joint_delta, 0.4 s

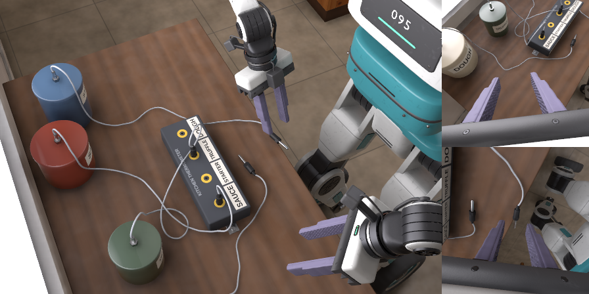R joints 80 56 -92 130 -93 68 156, 325 -115 66, -4 34 -94, -99 -12 0, 42. L joints 108 65 -104 105 -71 56 -19, 523 212 204, 33 -48 -81, -82 -57 0, 60. Torso joints 342. Camera 849 465 1110, -30 -47 -83, -83 55 -1

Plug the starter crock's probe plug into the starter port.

R489501494498486491500500
